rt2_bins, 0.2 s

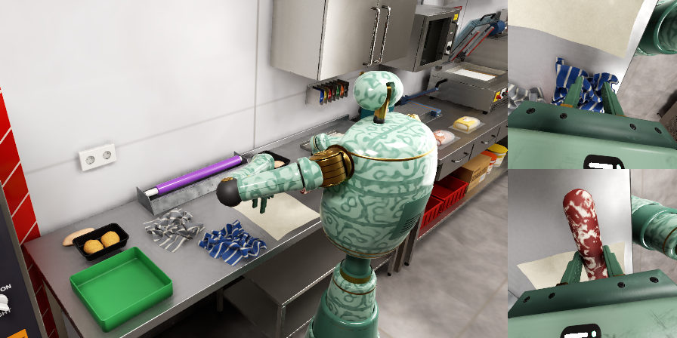R 372 -159 112, -1 1 -100, -100 3 1, 37. L 364 207 143, 7 -1 -100, -100 0 -7, 35. Base. Camera -668 1193 1105, 64 -59 -48, -67 -74 3

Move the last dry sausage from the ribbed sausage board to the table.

0 131 152 125 127 128 129 175 127 127 125 128 129 128 173 128 128 128
